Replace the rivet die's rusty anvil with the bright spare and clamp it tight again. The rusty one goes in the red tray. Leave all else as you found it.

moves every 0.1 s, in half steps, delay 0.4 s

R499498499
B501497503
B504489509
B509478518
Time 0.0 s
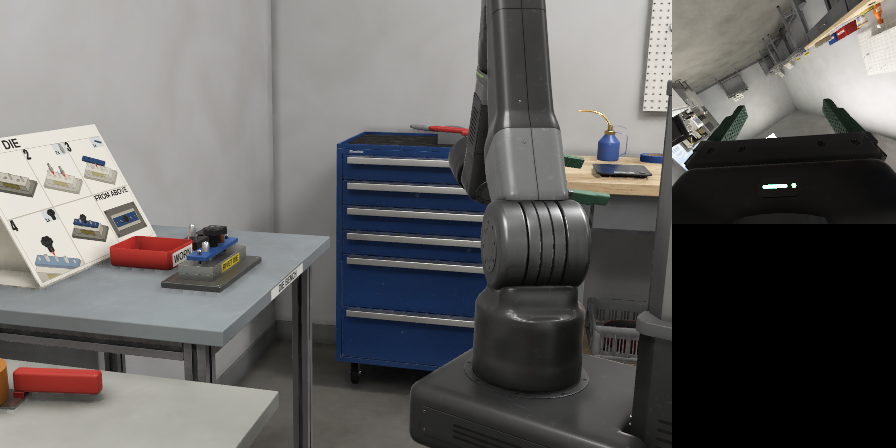C513 R618555586597516518490460591110e564463538

B514468527
B518459535
B521451541
B524445546
B526442549
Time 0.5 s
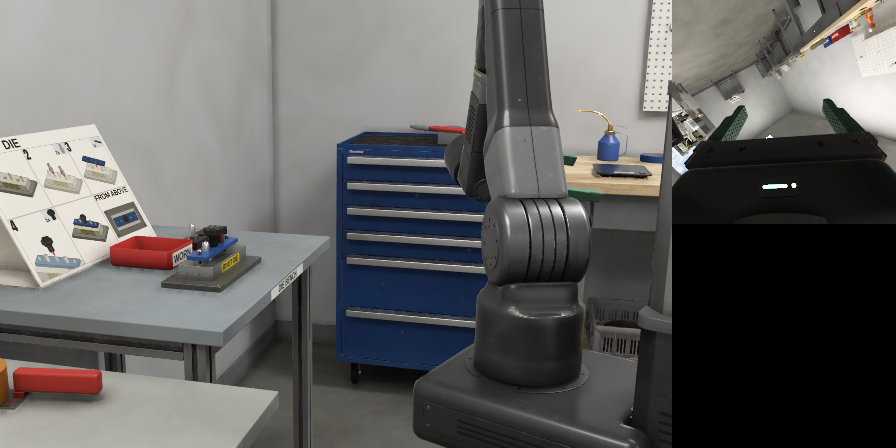C513 R615554597596516523485460590110e563463546

B526441551
R499500498 B526441551
B525443548
B523448544
B520454539
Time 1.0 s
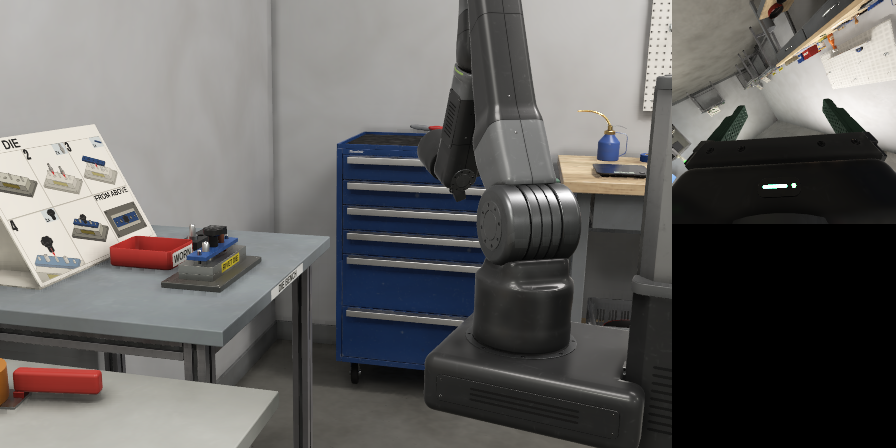C513 R603555630591516538471460587110e560463568

B517462533
B513471525
B508481516
B503491507
hold
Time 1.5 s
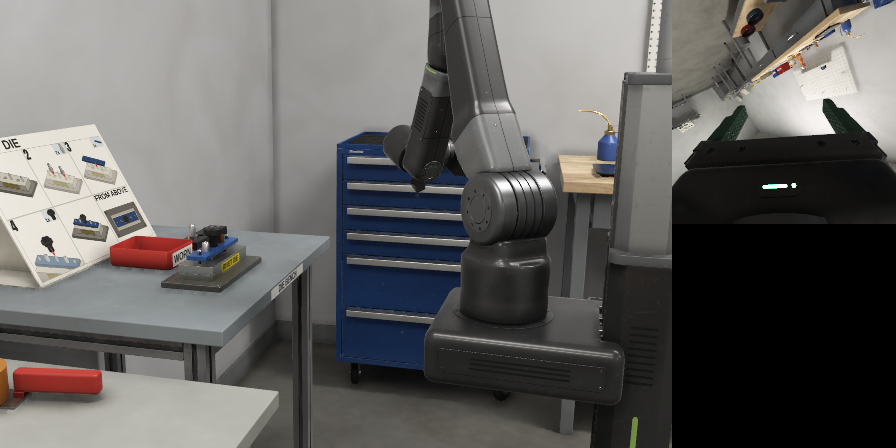C513 R583555664583516553456460580110e551463599

hold
hold
hold
hold
hold
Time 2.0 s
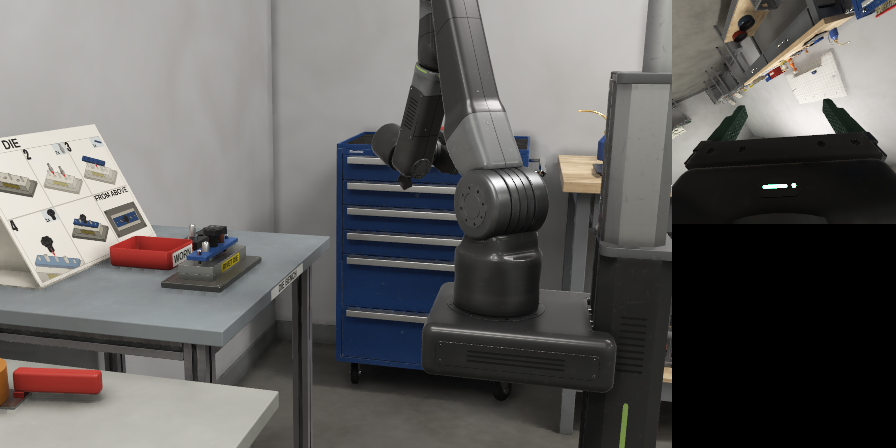C513 R579555669581516556454460579110e549463603

R481500490506502511460
R462502482512504523460
R439504471521508535460
R421506464527514546500
R405506460530518553500
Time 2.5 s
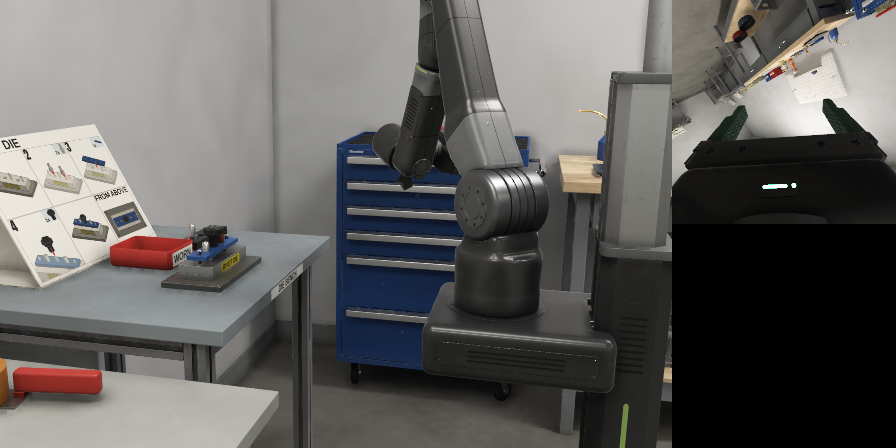C513 R578555669581518556456457579110e548463602

R397506456531522557461
R395508455531526557500
R395508455531528557500
R397508454529532558500
R397506454526534556500
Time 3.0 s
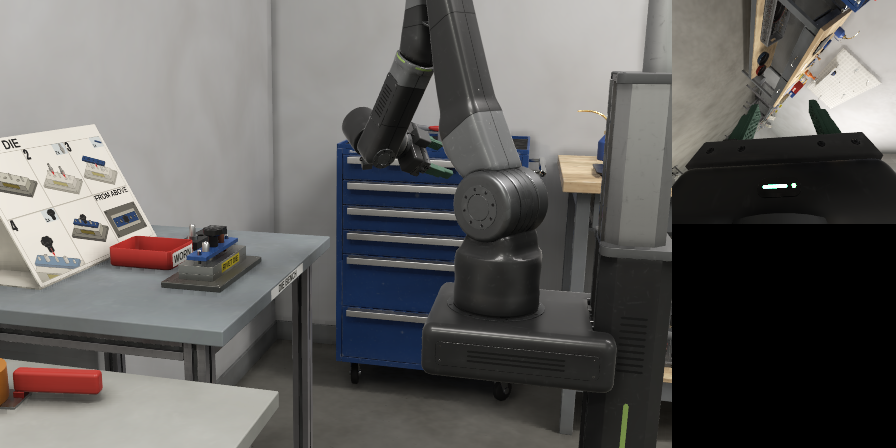C513 R556557660576538552491426567052e542459589

R395506455526538555500
R393506455523542553500
R395508455521544552500
R394506453520546550500
R394506453517548549500
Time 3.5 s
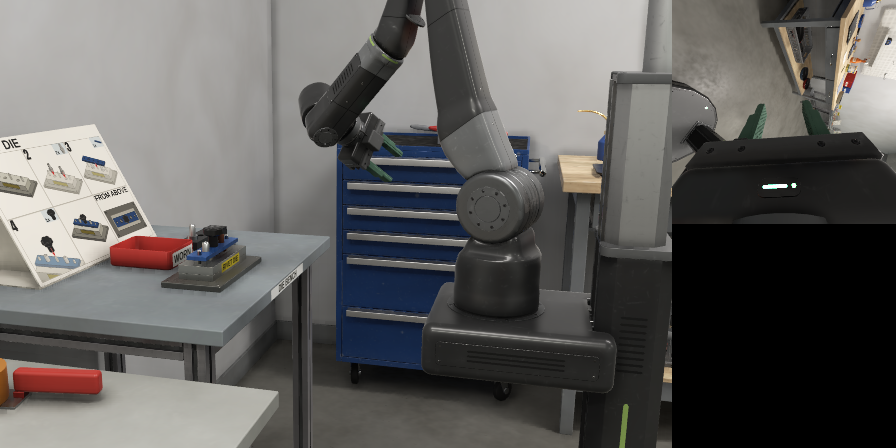C513 R527559647565562545549422538052e538458579

R393506455515550548500
R395504455512554547500
R395504455510556545500
R393504455508556542500
R393504455506558540500
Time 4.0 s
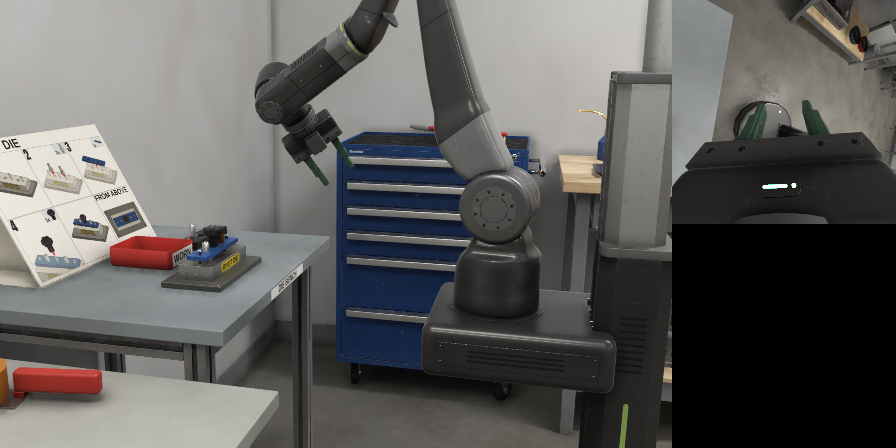C513 R497561635548581533587451495052e532460575

R392504453503560539500
R395504455501562538500
R395508455496564536500
R397514456493566534500
R413536463491566533500
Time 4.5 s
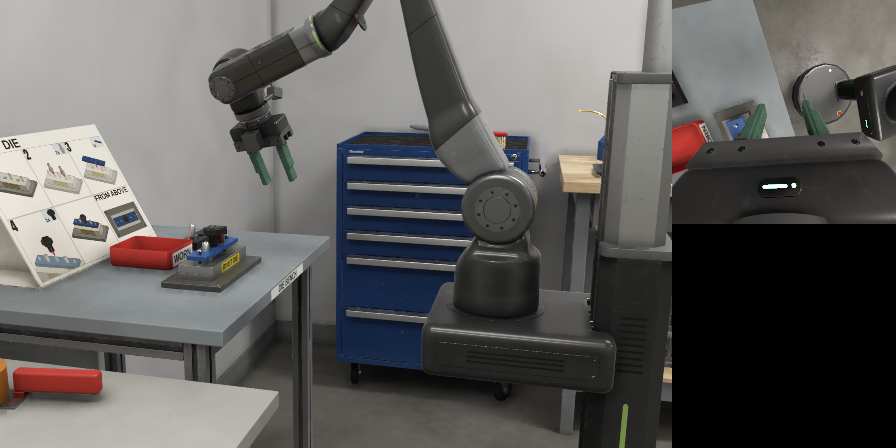C513 R470562624530593521585484449052e525463574

R433554473489562529500
R463552486490544520500
R486540496494526513500
R498520501498512507500
hold
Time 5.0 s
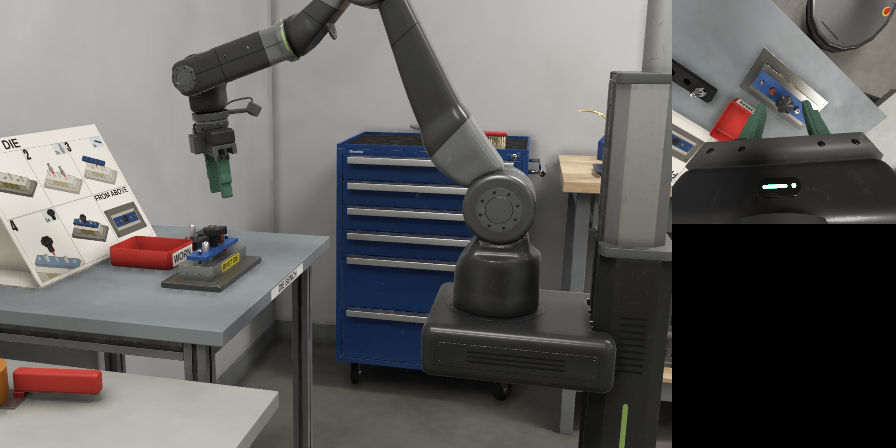C513 R442570611505600503538501407052e514469574

hold
hold
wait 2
R504498501
hold
hold
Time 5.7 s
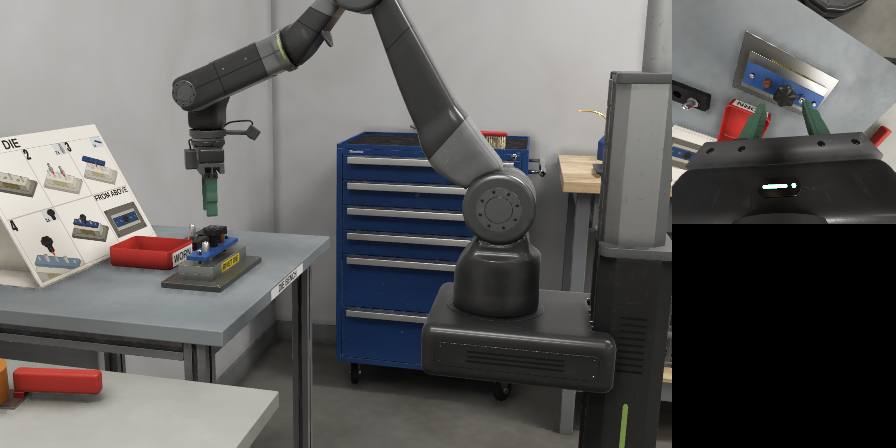C513 R440575611500600500527500404052e512470575

hold
R504512499
R505526496
R505536496499502498500
R504540499
R504538499
R504528499
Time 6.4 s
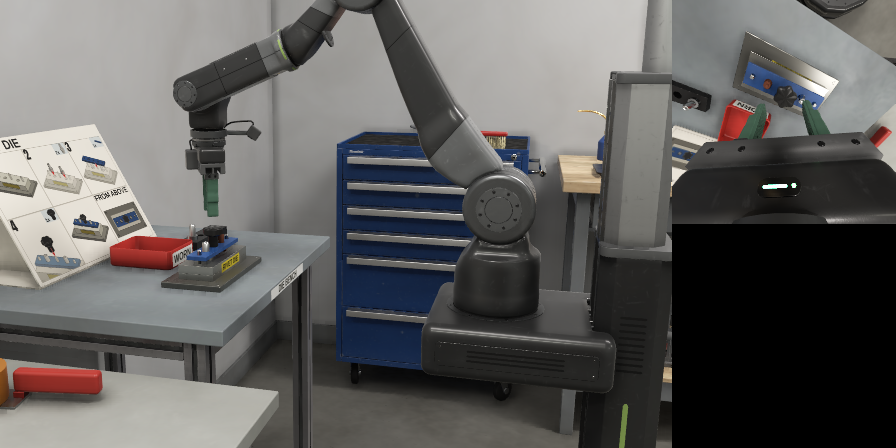C513 R440576611500600500527500404052e512470575

R502512499
hold
R502498499
R502498499501500502472
hold
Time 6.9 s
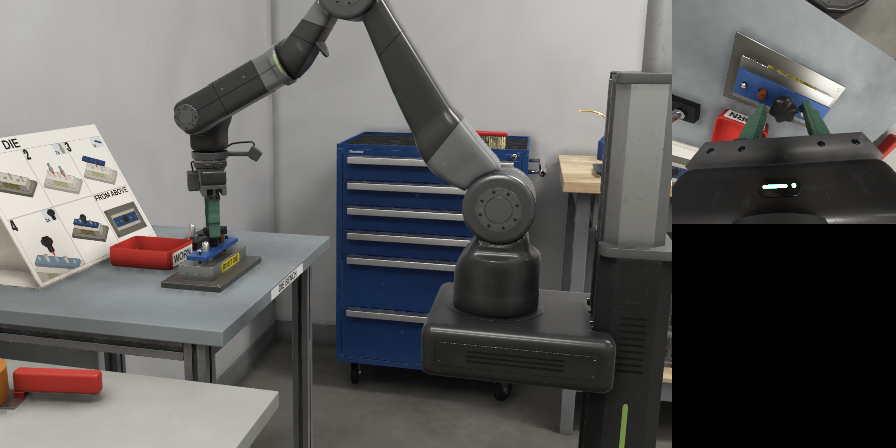C513 R441587610501600500526500403052e508473576

hold
hold
hold
hold
hold
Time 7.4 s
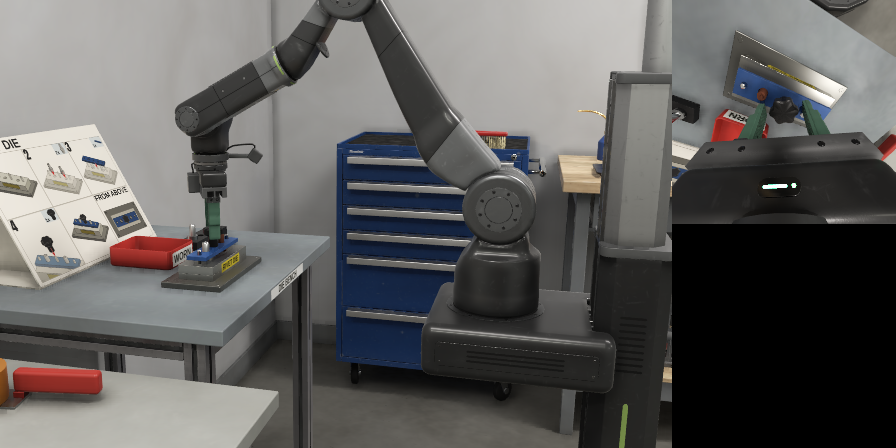C513 R441587611500600500526500403052e508473576

hold
R502500499500464500500
R502500499500426500500
R502500499500404500500
R502498499499394498500
R502498499499390498500
R502498499500390500500
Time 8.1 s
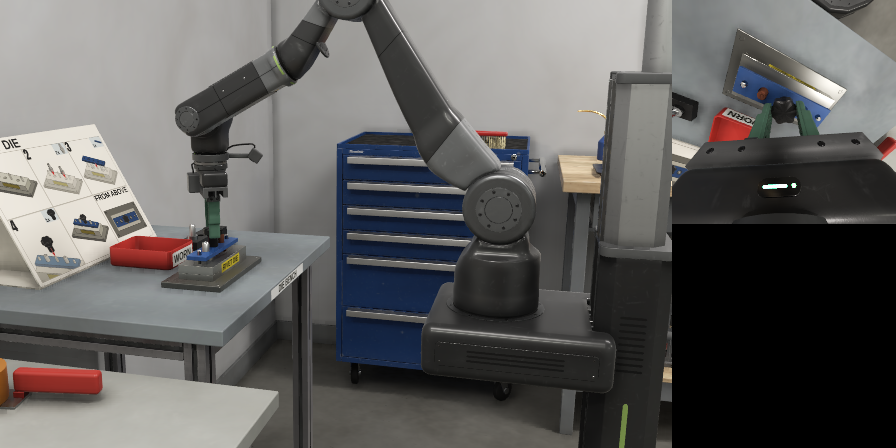C513 R441587611500600500543500410033e508473576

R502498499500390500500
R502498499500390500500
R502498499500390500500
R502498499502390499500
R502498499502390499500
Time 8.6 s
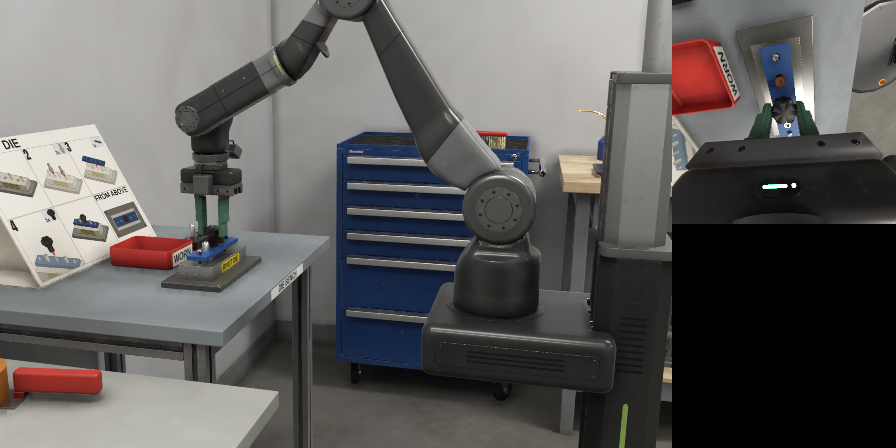C513 R441586611500600500597500478033e508473576

R502498499502390499500
R502498499502390499500
R502498499502390499500
R502498499502390499500
R502498499500390500500
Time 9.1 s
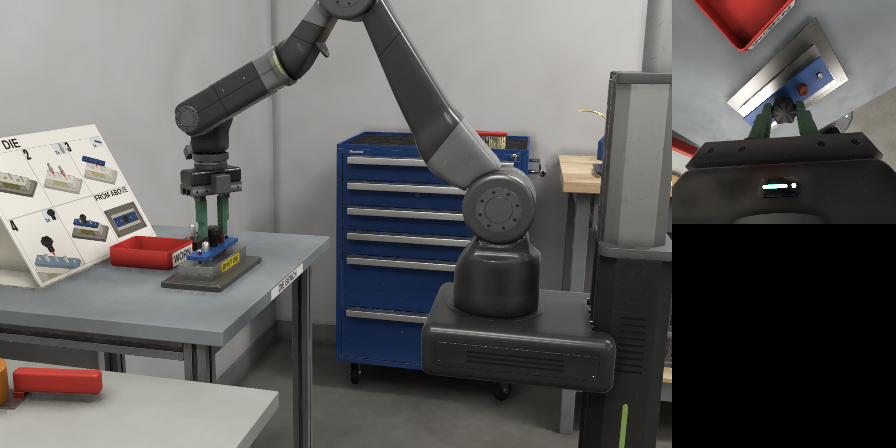C513 R441586611500600500561500579033e508473576

R502498499501388502500
R502498499501388502500
R502498499501390502500
R502498499501390502500
R502498499501390502500
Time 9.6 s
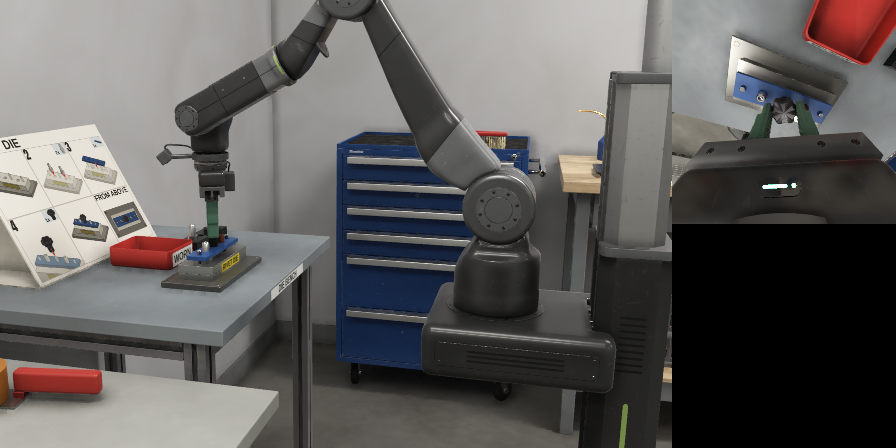C513 R441586611500600500462500593033e508473576

R502498499501390502500
R502498499501390502500
R502498499500392500500
R502498499500400500500
R502498499500416500514
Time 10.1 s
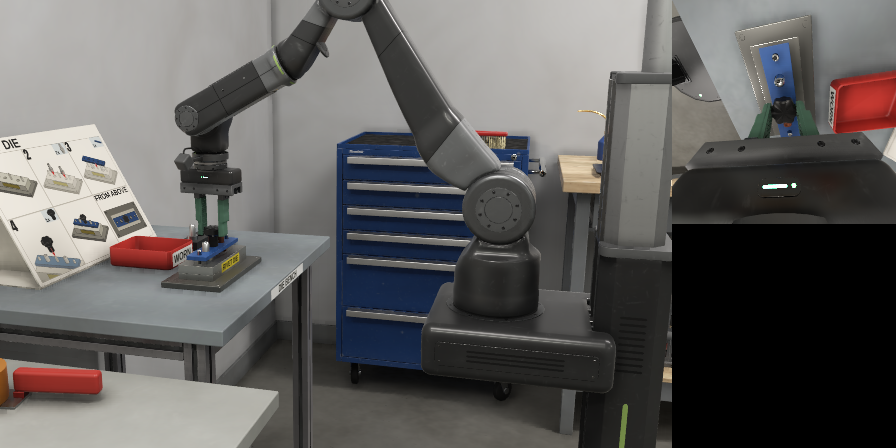C513 R441586611500600500401500514033e508473576

R502498499500450500513
R502498499500482500500
hold
hold
hold
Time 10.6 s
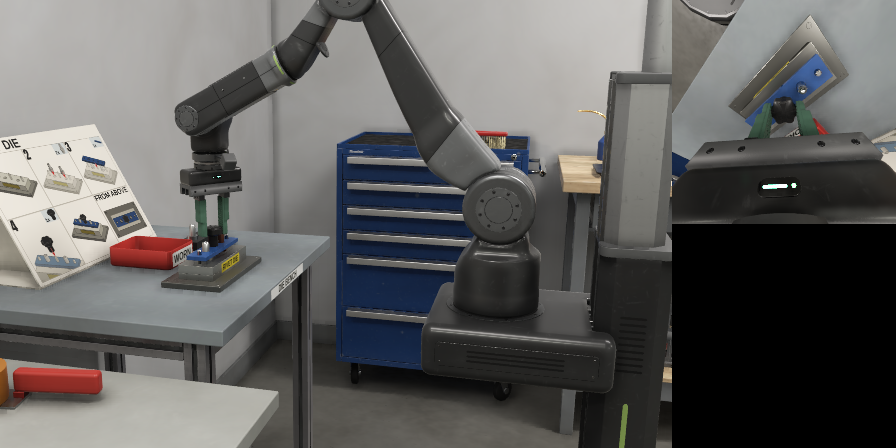C513 R441586611500600500427500432033e508473576

R502500499498506501500
R502500499498536501500
R502498499500570500500
R502498499502594499500
R502498499500604500500
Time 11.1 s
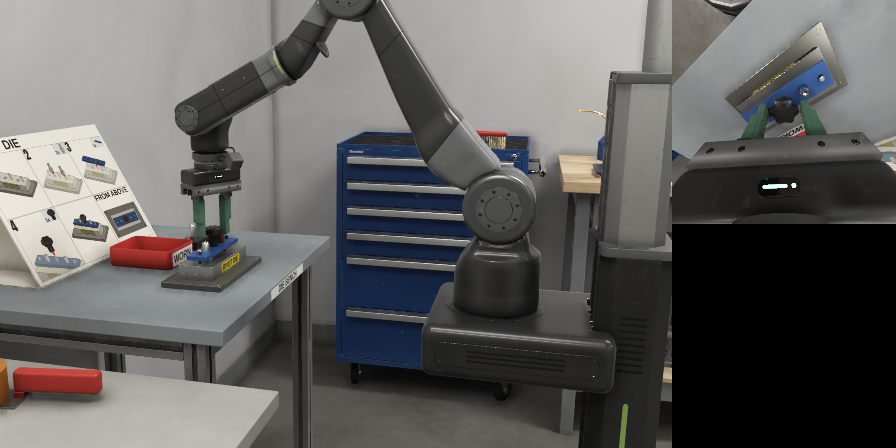C513 R441586611500600500429500429046e508473576

R502498499501608502500
R502498499500610500500
R502500499500610500500
R502500499500610500500
R502498499500610500500
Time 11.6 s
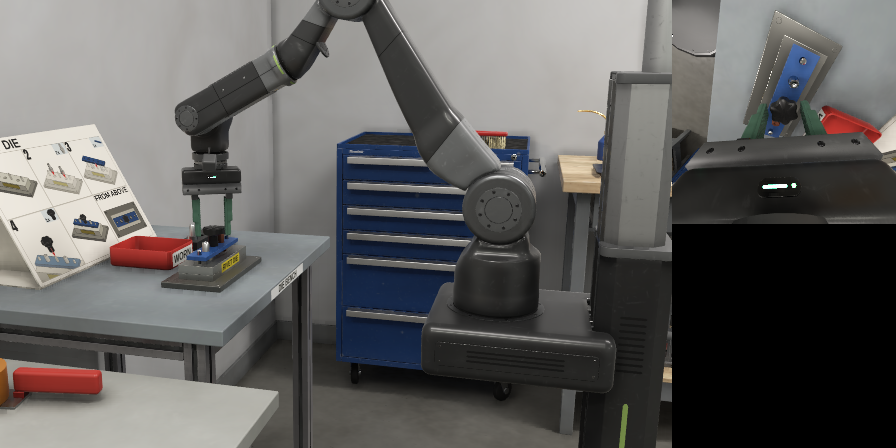C513 R441586611500600499400500498046e508473576

R502498499500610500500
R502498499500610500500
R502500499500610500500
R502498499500610500500
R502498499500610500500
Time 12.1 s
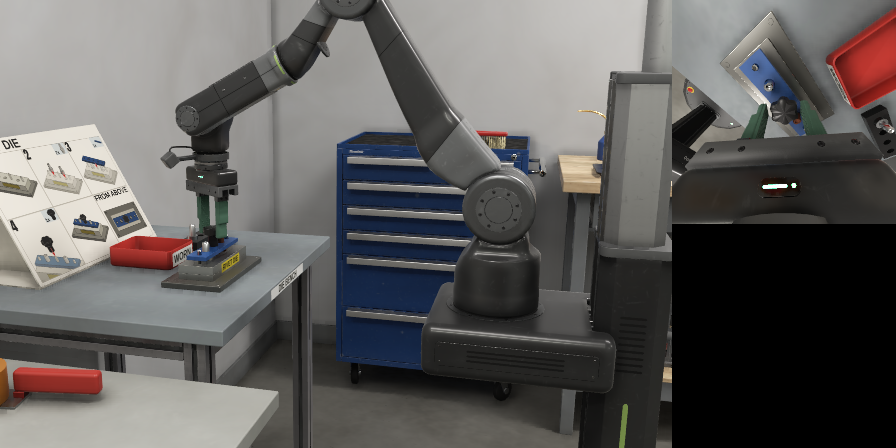C513 R441586611500600500448500585046e508473576

R502498499500610500500
R502500499500610500500
R502500499500610500500
R502498499501610502500
R502498499501610502500
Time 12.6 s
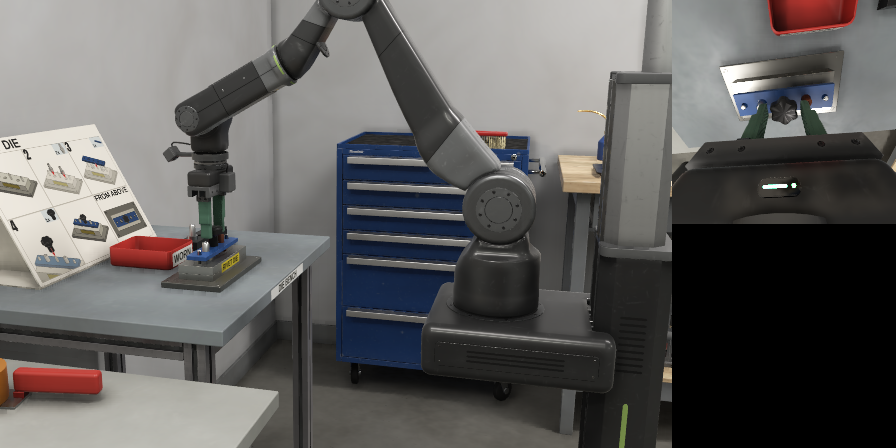C513 R441586611500600501547499588046e508473576

R502498499498610501500
R502498499498610501500
R502498499500610500500
R502498499500610500500
R500498500500608500500
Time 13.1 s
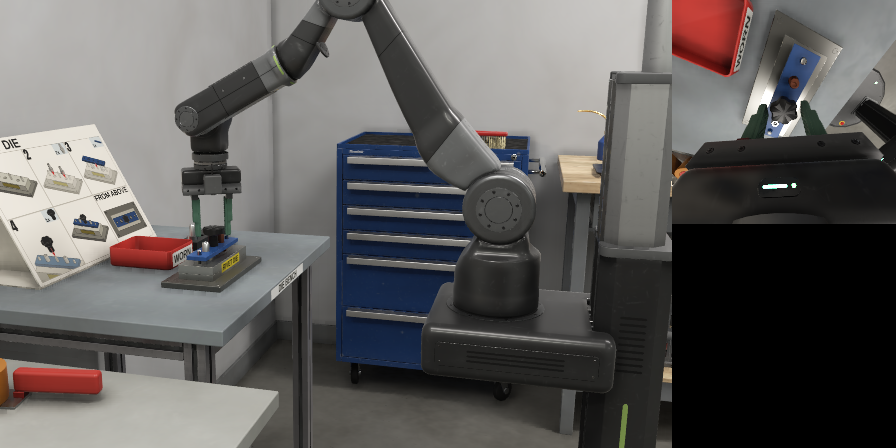C513 R441586610500600500600500503046e508473576

R500500500500600500500
R502500499500586500500
R502498499501550502500
R502498499503516501500
R502498499502502499500
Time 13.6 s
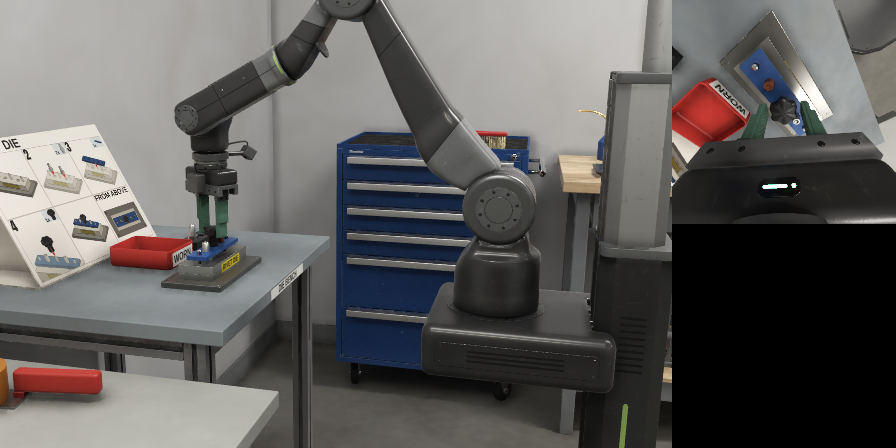C513 R441586611501600499562499422046e508473577

R502498499500500500478
hold
hold
hold
hold
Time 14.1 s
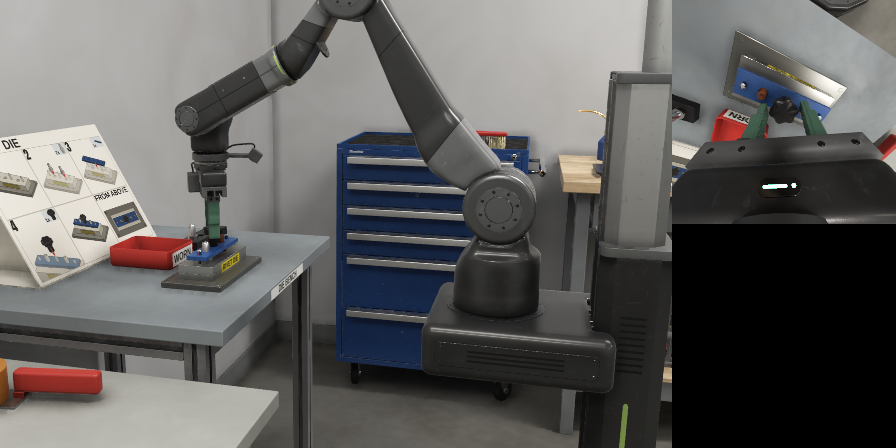C513 R441586610500600500526500403046e508473576

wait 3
R502500499500464500500
R502500499500426500500
R502500499500406500500
R502500499500396500500
R502500499500390500500
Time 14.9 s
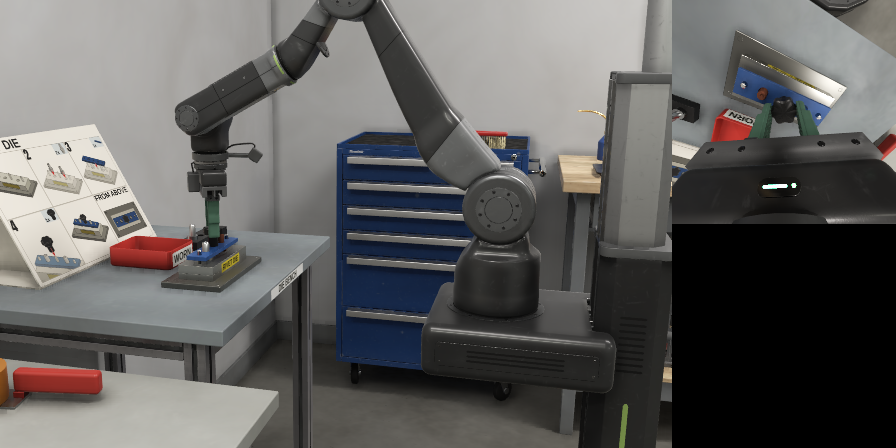C513 R441586611500600500529500404033e508473576

R502500499500390500500
R502498499500390500500
R502498499500390500500
R502498499500390500500
R502498499502390499500
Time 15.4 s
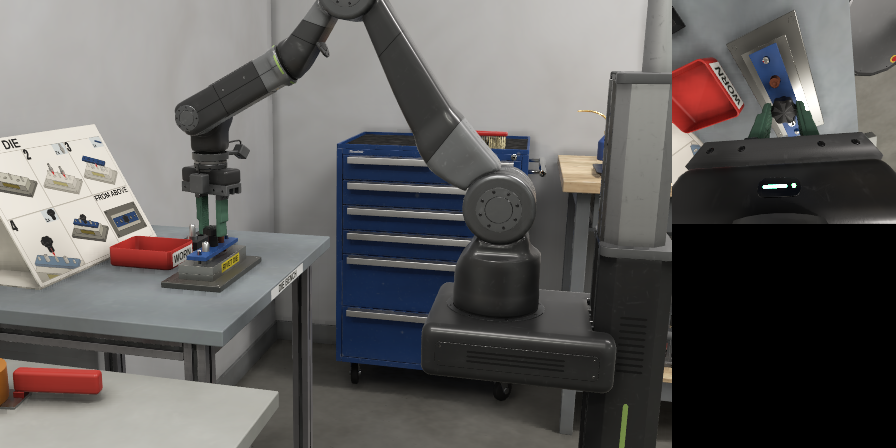C513 R441586611500600500595500467033e508473576

R502498499502388499500
R502498499500388500500
R502498499500390500500
R502498499500390500500
R502498499501390502500
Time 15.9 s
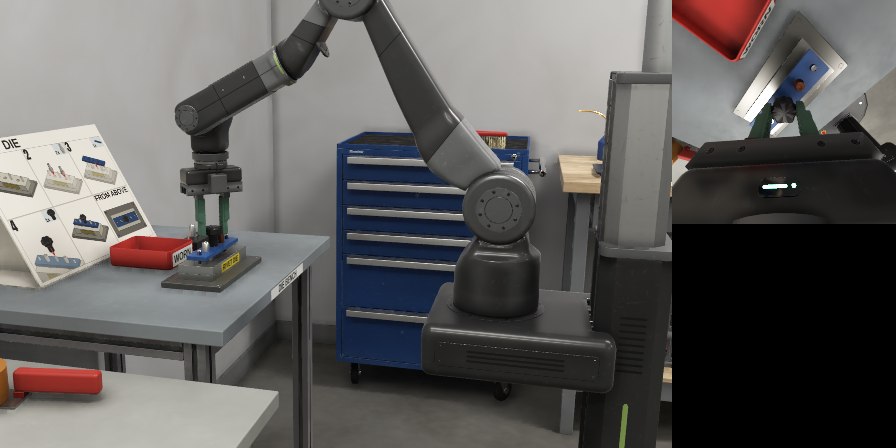C513 R441586611500600500582500557033e508473576

R502498499501390502500
R502498499501390502500
R502498499501390502500
R502498499501390502500
R502498499501390502500
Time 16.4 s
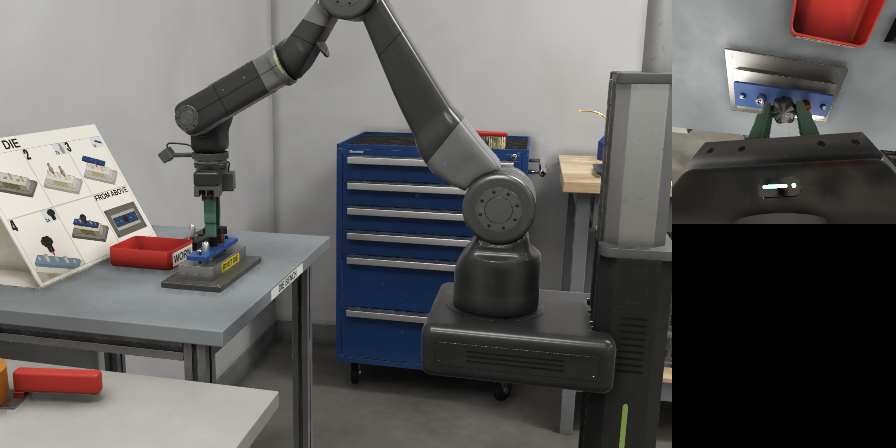C513 R441586611500600500482500598033e508473576

R502498499500390500500
R502498499500390500500
R502498499500390500500
R502498499500390500500
R502498499500400500500
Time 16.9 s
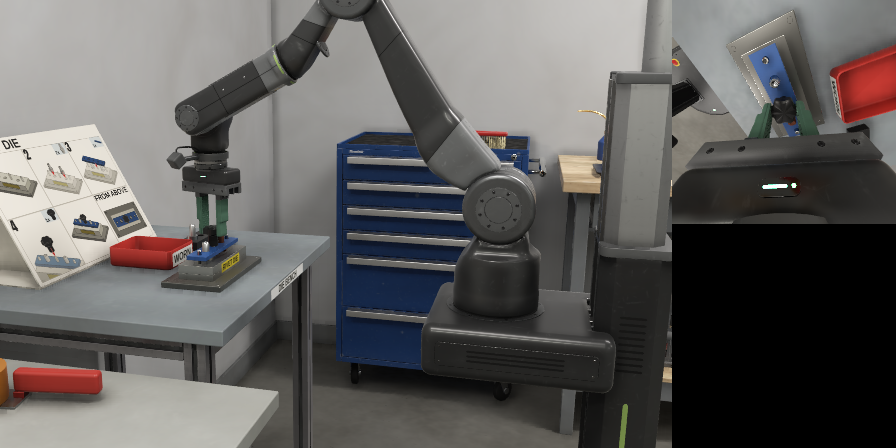C513 R441586611500600500410500544033e508473576

R502498499500416500514
R502498499500450500513
R502498499500482500500
hold
hold
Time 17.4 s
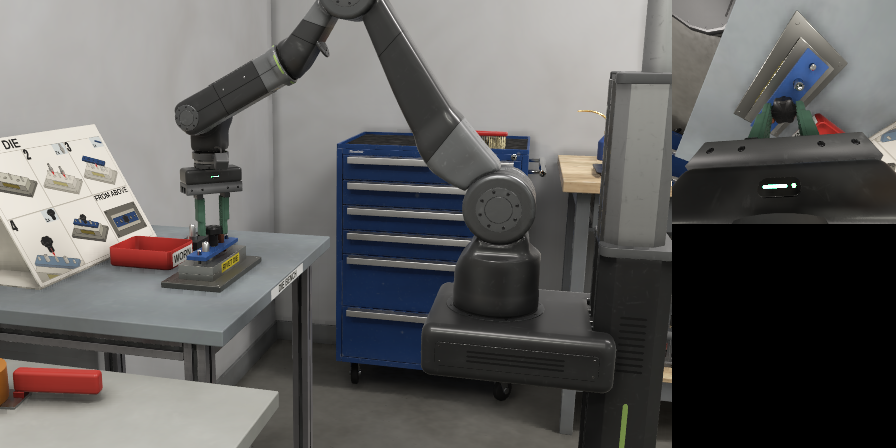C513 R441586611500600500420500441033e508473576

hold
R502500499500506500500
R502500499500536500500
R502498499500570500500
R502498499500592500500
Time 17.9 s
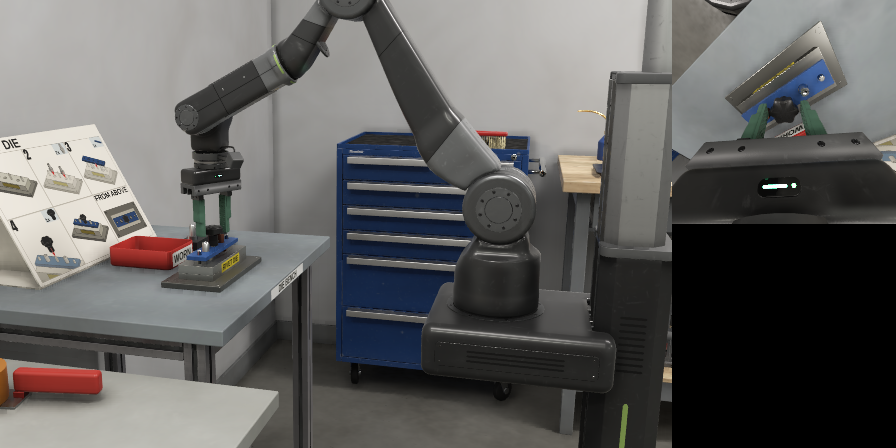C513 R441586611500600500429500429046e508473576

R502498499501604502500
R502498499501610502500
R502498499500610500500
R502500499500610500500
R502500499500610500500
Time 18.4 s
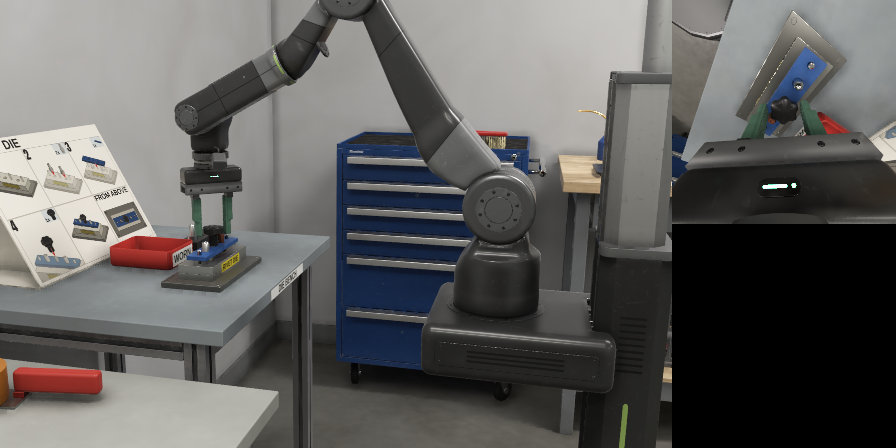C513 R441586611500600500403500477046e508473576

R502498499498610501500
R502498499498610501500
R502498499500610500500
R502498499500610500500
R502500499500610500500
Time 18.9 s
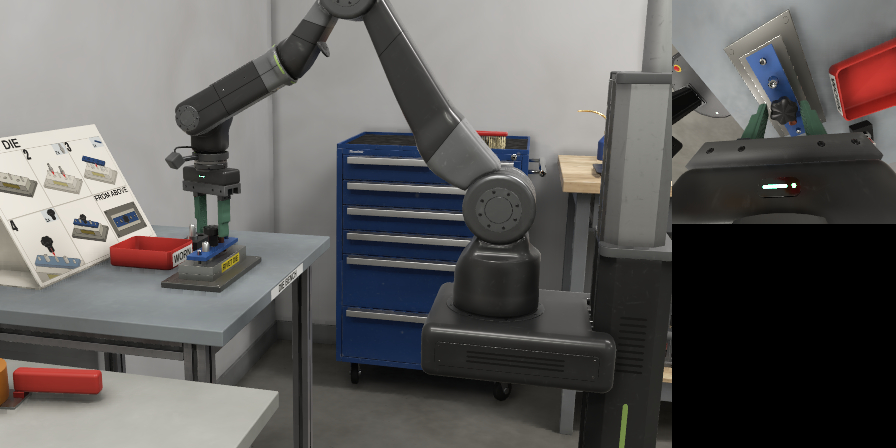C513 R441586611500600500431500573046e508473576

R502500499500610500500
R502498499500610500500
R502498499500610500500
R502498499500610500500
R502498499500610500500
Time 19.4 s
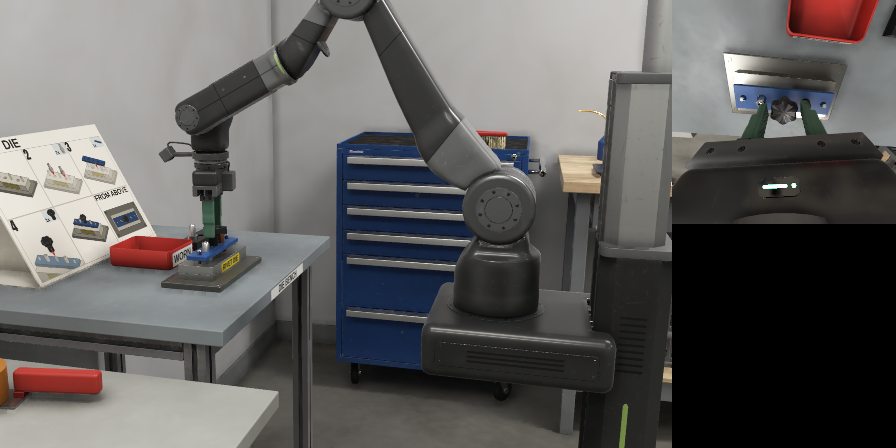C513 R441586611500600500518500598046e508473576

R502498499500610500500
R502500499501610502500
R502500499501610502500
R502498499500610500500
R502498499500610500500
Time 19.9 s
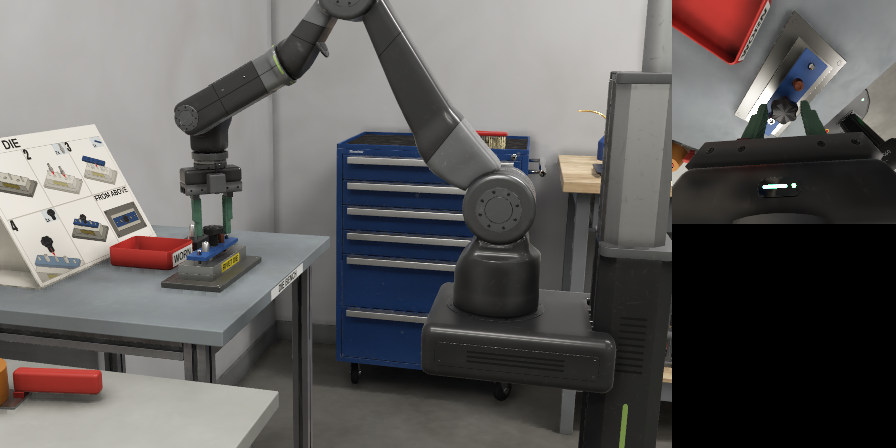C513 R441586611501600500594499534046e508473576

R502498499500608500500
R502498499501600502500
R502498499501586502500
R502498499500550500500
R502498499500516500500
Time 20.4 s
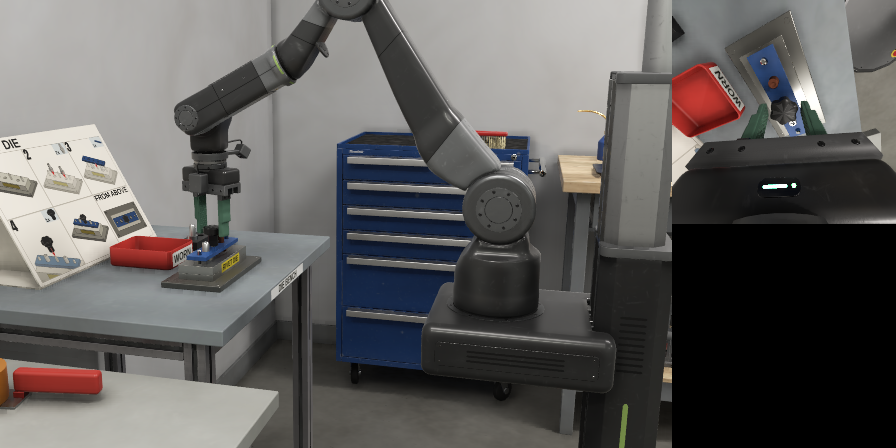C513 R441586611501600500570499428046e508473576

hold
R502498499500500500478
hold
hold
hold
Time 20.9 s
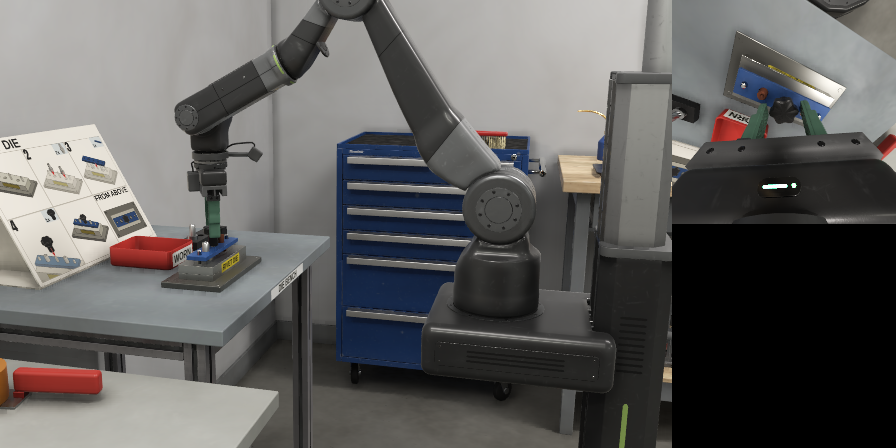C513 R441586611500600500526500403046e508473576

hold
hold
R502500499500464500500
R502500499500426500500
R502500499500406500500
R502500499500396500500
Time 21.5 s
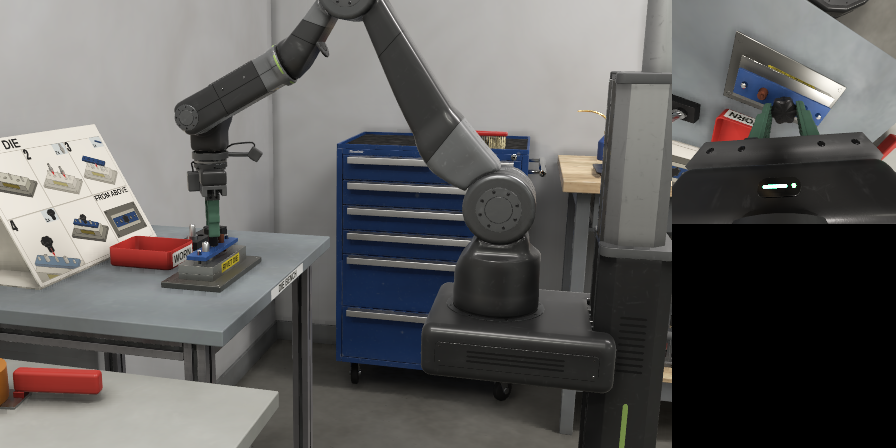C513 R441586611501600500526500403033e508473576

R502500499500390500500
R502500499500390500500
R502500499500390500500
R502500499500390500500
R502500499500390500500
